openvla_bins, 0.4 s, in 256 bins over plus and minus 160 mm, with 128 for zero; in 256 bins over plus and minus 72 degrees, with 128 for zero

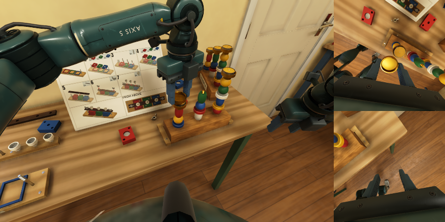R 343 51 464, 2 52 86, 100 3 -4, 53. L 35 -44 446, 1 72 69, 80 -42 42, 45. Base. Camera 503, 0 -72 -70

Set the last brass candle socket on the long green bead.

128 128 128 128 128 128 123 192 106 137 128 130 130 92 128 128 128
